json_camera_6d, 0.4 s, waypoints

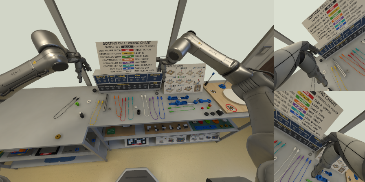R 169 -114 639, 0 72 69, -3 -69 72, 104, tips 9 -10 133, 25 112 135, 7 113 135, -11 113 131. L -316 -101 561, 0 72 70, 3 69 -72, 104, tips 9 10 133, 25 -112 135, 7 -113 135, -11 -113 131. Base. Camera 1499, 0 -72 -70
{"right": {"position": [0.169, -0.114, 0.639], "rotation": [-0.999, 0.024, -0.025, -0.035, -0.694, 0.719], "gripper": 0.104, "thumb": [0.009, -0.010, 0.133], "index": [0.025, 0.112, 0.135], "middle": [0.007, 0.113, 0.135], "ring": [-0.011, 0.113, 0.131]}, "left": {"position": [-0.316, -0.101, 0.561], "rotation": [0.999, -0.024, 0.025, 0.034, 0.695, -0.719], "gripper": 0.104, "thumb": [0.009, 0.010, 0.133], "index": [0.025, -0.112, 0.135], "middle": [0.007, -0.113, 0.135], "ring": [-0.011, -0.113, 0.131]}, "base": [0.000, 0.000, 0.000]}

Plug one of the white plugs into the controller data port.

{"right": {"position": [0.169, -0.114, 0.639], "rotation": [-0.999, 0.024, -0.025, -0.035, -0.694, 0.719], "gripper": 0.104, "thumb": [0.009, -0.010, 0.133], "index": [0.025, 0.112, 0.135], "middle": [0.007, 0.113, 0.135], "ring": [-0.011, 0.113, 0.131]}, "left": {"position": [-0.317, -0.101, 0.561], "rotation": [0.999, -0.024, 0.025, 0.034, 0.695, -0.719], "gripper": 0.087, "thumb": [0.009, 0.010, 0.133], "index": [0.019, -0.113, 0.135], "middle": [0.005, -0.065, 0.119], "ring": [-0.012, -0.068, 0.124]}, "base": [0.000, 0.000, 0.000]}
